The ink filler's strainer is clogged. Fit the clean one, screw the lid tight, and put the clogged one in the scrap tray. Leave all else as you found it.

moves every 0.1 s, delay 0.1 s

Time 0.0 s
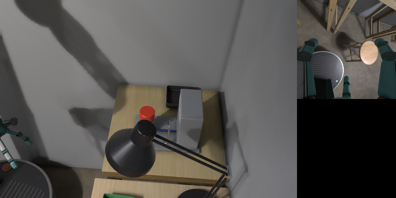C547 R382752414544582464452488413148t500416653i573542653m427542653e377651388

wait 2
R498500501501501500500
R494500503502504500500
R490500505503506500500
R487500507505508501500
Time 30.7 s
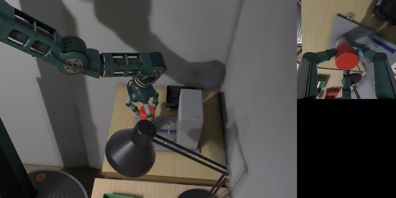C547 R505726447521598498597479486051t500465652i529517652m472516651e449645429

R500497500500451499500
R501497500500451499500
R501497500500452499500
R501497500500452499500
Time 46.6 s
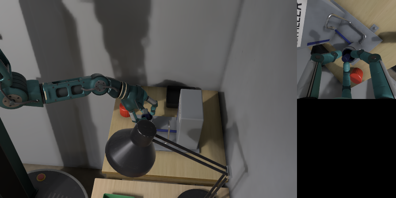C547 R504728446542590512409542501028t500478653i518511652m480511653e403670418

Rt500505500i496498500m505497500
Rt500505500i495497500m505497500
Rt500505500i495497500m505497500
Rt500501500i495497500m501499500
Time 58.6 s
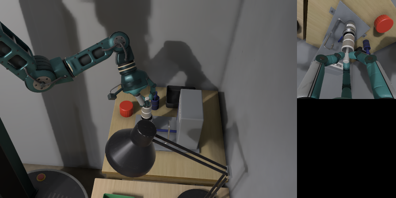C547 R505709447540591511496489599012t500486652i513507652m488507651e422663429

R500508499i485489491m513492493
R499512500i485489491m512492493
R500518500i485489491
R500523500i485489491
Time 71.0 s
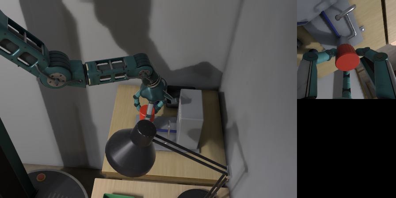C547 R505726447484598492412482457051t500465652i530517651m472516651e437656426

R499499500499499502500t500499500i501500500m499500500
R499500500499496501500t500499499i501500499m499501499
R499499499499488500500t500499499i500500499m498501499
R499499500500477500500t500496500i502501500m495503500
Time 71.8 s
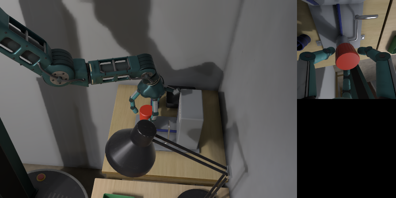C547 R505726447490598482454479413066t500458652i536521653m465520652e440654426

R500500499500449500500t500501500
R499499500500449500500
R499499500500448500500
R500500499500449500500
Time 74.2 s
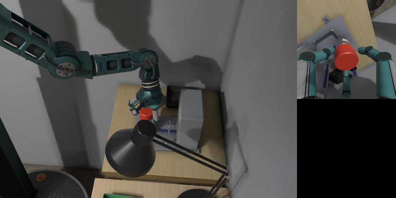C547 R505726447491598519459479589067t500459652i536521653m464521652e442651431

Rt500504500i496497500m504498500
hold
Rt500505500i496497500m504498500
R500500500500501500500t500499500i496497500m504498500
R500500500500503500500i496497500m504498500
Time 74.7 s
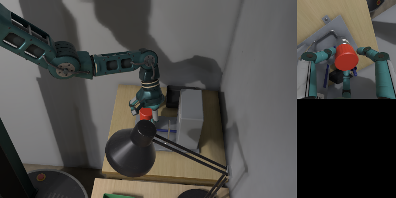C547 R505726447491598519459479589059t500462652i532518653m467519652e442651431

R500500501500506500500i496497500m504498500
R500500500500513500500i499500500m500500501
R500500500500523500500t500514497i484491494m515491495
R500500500500535500500t500527490i469482483m531482484
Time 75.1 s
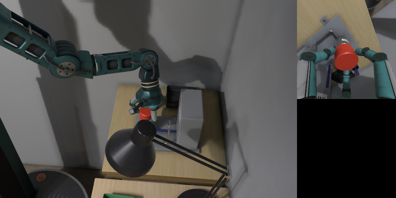C547 R505726447494598520474479594056t500460652i529517653m469518653e443650432

R500500500500545500500t500535485i460477473m541477473
R499500500500550500500
R499499500500551500500i462478474
R499499500501551500500
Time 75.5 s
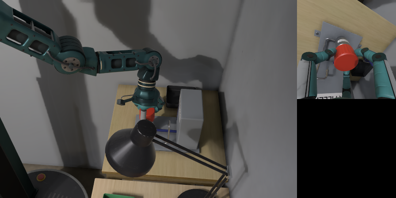C547 R505726447507598519530480593051t500464652i527516652m471517652e446647432

R499499499501551500500i462478475
R499499499501551500500
R499499500501551500500
R499499500500551500500
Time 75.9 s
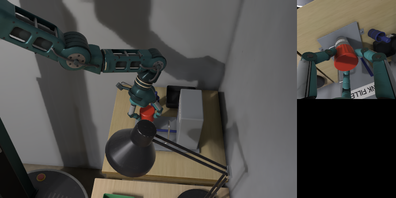C547 R505727447519598507591479537051t500464651i527516652m471517652e451643431

R499499500500551500500
R498499500501551499500
R498499500501551499500
R498499500500551499500
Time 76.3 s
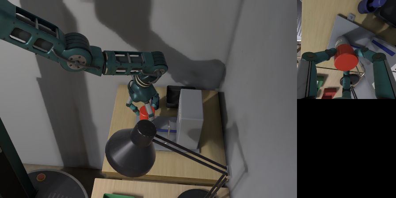C547 R505727447519598492591480463051t500464651i527516652m471517652e450645429

R498499501500551499500
R498499501500551499500
R498499501500551499500
R499499501500551499500
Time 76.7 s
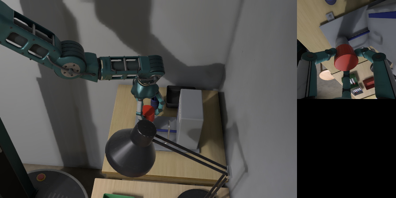C547 R506727447507598481539479410051t500464651i527516652m471517652e445650427

R499499501500551499500
R499499501499551499500
R499499501499551499500
R499499501499551499500
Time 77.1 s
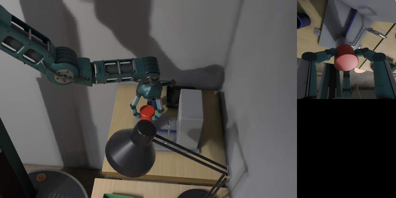C547 R505727446492598481466479408051t500464651i527516652m471517652e440654426

R499499501499549499500
R500499502500540499500
R500499502500529499500i461479475
R500499502499516500500i461479475m540478474
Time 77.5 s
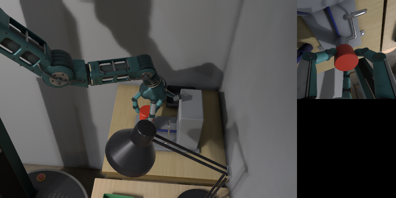C547 R505727446483598489419479445051t500464651i527516652m471517652e438655426

Ri461479475m540478474
Ri461479475m540478474
Ri461479475m540478474
Rt500525490i469484483m532482483
Rt500509498i489494496m512493496
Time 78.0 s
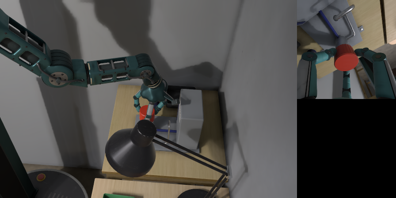C547 R505727446481598491412479457052t500463651i528516652m471517652e437655427

Rt500499500i500500501m499500500
R500499502500498500500t500499500i501500500
R500500502500496500500t500499500i501500500m499501500
R500500502499487500500t500498500i500500499m498501500
R500500501499477499500t500496500i503502499m495503500
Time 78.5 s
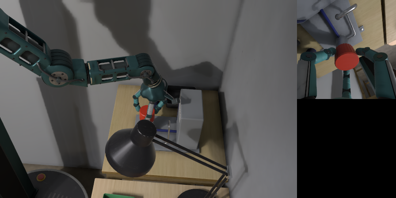C547 R505727447481598490414479453057t500461652i531518653m469518652e438655427

R500500500500464499500t500495500i506503499m495503500
R500500500500454500500t500497501i506503500
R500499500500450500500t500500501i504502501
R500500500500449500500t500502500i501500500
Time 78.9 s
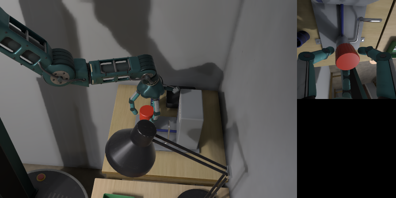C547 R505727447492598480463479409068t500457653i537521652m464521652e440654426

R500500500500449500500i499500500
R499500499500449500500t500501500
R499500499500449500500
R500499499500449500500
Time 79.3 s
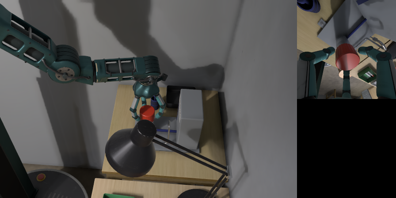C547 R505727447508598481537479410067t500458652i536521652m464521652e444650427

R500499500500449501500
R500500500500449501500
R500500499500449500500
R500500499500449500500
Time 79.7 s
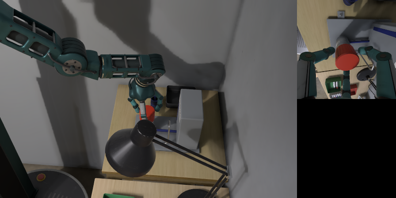C547 R505727447519598492590479462067t500458652i536521652m464521652e449645429

R500500499500449500500
R500499500500449500500
R500500500500449500500
R500500500500449500500
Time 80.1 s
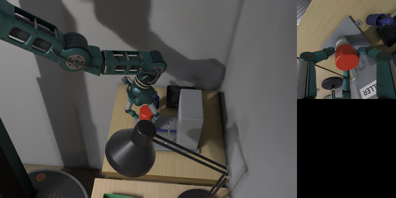C547 R505727447519598508591479536067t500458652i536521652m464521652e451643431

R500500500499449500500
R500500500499449500500
R501500500500449500500
R501500500500449500500
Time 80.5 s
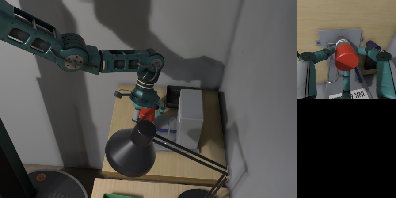C547 R505727447508598519539479590067t500458652i536521652m464521652e448646432

R500500500500449500500
R501500500500451500500
R500500500500460499500
R500500501500471499500
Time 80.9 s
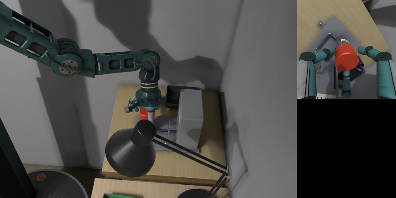C547 R505727447494598520472479594067t500458652i536521652m464521652e443650431

R499500500500484500500
hold
hold
hold
Rt500505500i496498500m504498500
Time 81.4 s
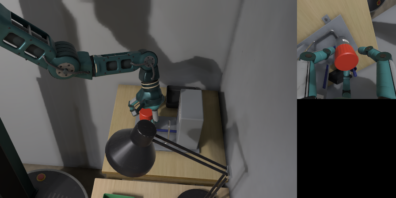C547 R505727447491598519458479589067t500458652i536521652m464521652e442651431

R500500500500501500500
Rt500505500i496498500m504498500
R500500500500501500500t500499500i496498500m504498500
R500500501500503500500t500499500i496498500m504498500
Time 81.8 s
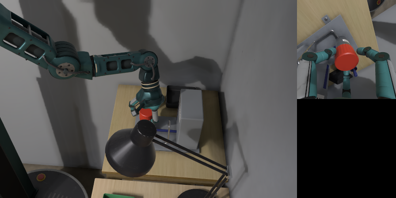C547 R505727447491598519460479589058t500462653i532518652m468518652e442651431

R500500501500506500500i496498500m501500500
R499500500500513500500i499500500
R499500499500523500500t500514496i485491495m516491494
R500500500500535500500t500527490i470483485m532482484
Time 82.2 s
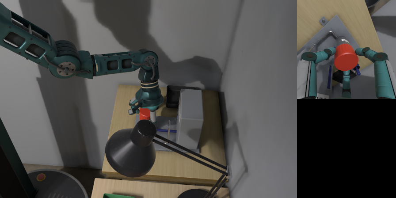C547 R505727447495598520474479594057t500461653i530517652m469518653e442651431

R500500500500545500500t500536484i461477474m541476473
R499499500500550500500
R499499500500551500500t500534485i462478475m539477474
R499499500501551500500
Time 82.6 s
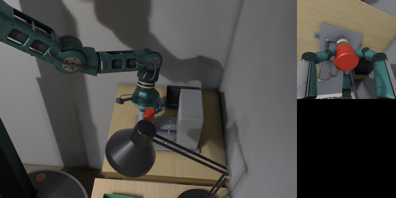C547 R505727447509598519539480590051t500464652i528516652m471517652e446647432

R499499500501551500500
R499499500501551500500
R499499500501551500500
R499499501501551500500
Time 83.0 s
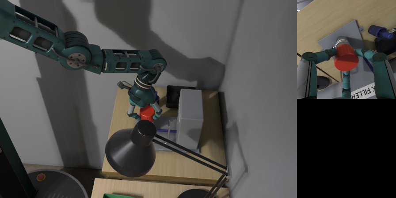C547 R505727447520598505594479528051t500464652i528516652m471517652e451643431

R499499501501551500500
R499499501501550499500
R499499501500550499500
R499499501500551499500
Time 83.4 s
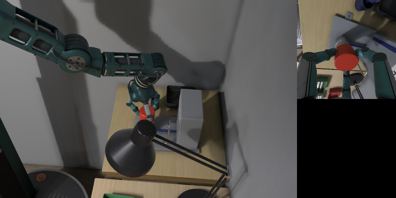C547 R505727447518598490587479455051t500464652i528516652m471517652e450645429

R499499501501552499500
R499499501501551499500
R499499501500551499500
R499499501500551499500
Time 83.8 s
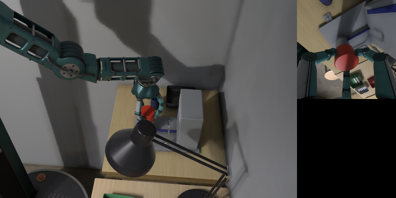C547 R505727447507598481539480410051t500464652i528516652m471516652e447648427

R499499501500551499500
R500499501499551499500
R500499501499551499500
R500499501499551499500
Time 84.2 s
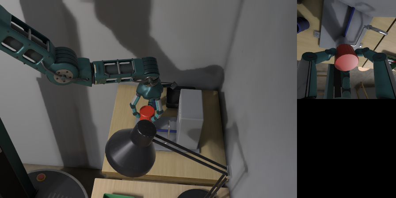C547 R505727447491598481466479409051t500464652i528516652m472516652e442653426

R500499501499549499500
R500499501499540499500
R500499501499529499500
R500499502499516499500
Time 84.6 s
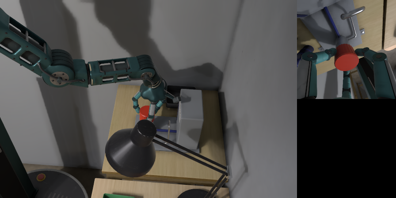C547 R505728447481598491414479453051t500464652i528516652m472516652e438655427

hold
hold
Rt500526490i469482483m531482483
Rt500509497i489493496m511493496
R500499502499498500500t500499500i500500501m500500501
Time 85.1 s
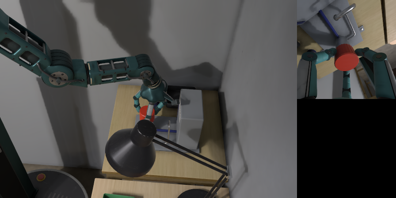C547 R505728447481598491412479457052t500464652i528516652m471516652e438655427

R500499502500496500500t500499500i501500500m499501500
R500499501500488500500t500499500i501500500m499501500
R500500501499477499500t500498500i500500499m498501499
R500500500499464499500t500496500i501501499m497502500
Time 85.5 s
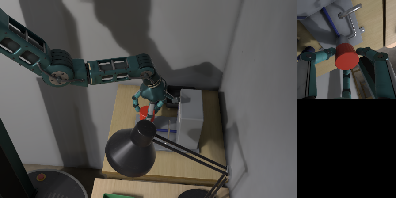C547 R505727447482598489419479446057t500461652i532518653m470517652e438655427

R500500500500454500500
R501500500500451500500t500499500
R500500500500450500500t500502500
R500500500500449500500
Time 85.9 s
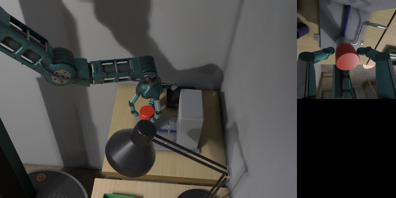C547 R505727447496598479480479404062t500458652i533519652m467519652e441653426

R500500500500449500500
R499499499500450500500i501501500m498501500
R499499499500450500500i502501500m497502500
R500500499500450500500t500499500
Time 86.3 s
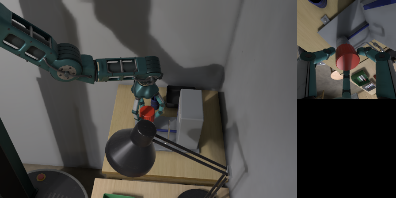C547 R505727447510598481544479413062t500460652i533519652m467519652e445650427

R500500499500450501500i502501500
R500500499500450501500
R500500500500450500500t500499501i501501501
R500500500500449500500
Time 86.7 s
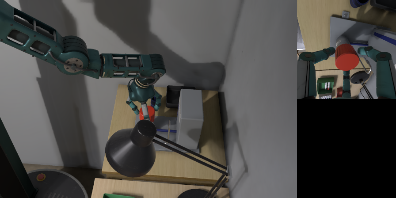C547 R505728447520598495595479477066t500459652i536521652m465520652e450644429

R500499500500449500500
R500499500500450500500
R500500499500450500500
R501500499499450500500
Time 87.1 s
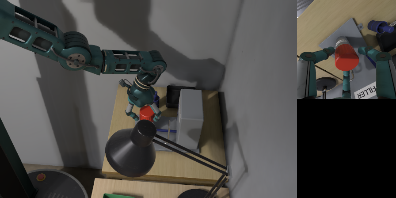C547 R505727447518598511584479550067t500458653i536521653m464521652e451643432

R501500500499450500500
R500500501500450500500
R500500500500450500500
R501500500500449500500
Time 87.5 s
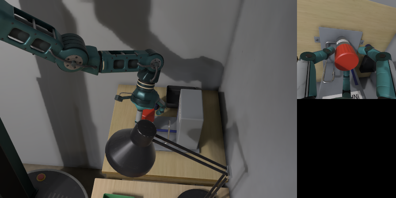C547 R505727447505598520526479594067t500458653i536521653m464521652e447647432

R500500500500451500500
R500500500500461500500
R500500500500472499500
R500500500500485499500
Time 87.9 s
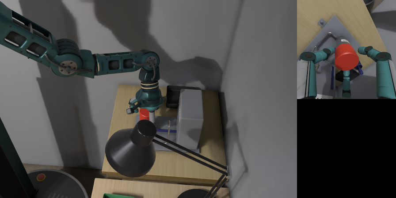C547 R505727447494598520472479594067t500458653i536521653m464521652e444650432

hold
R500500501500500500500
hold
R500500500
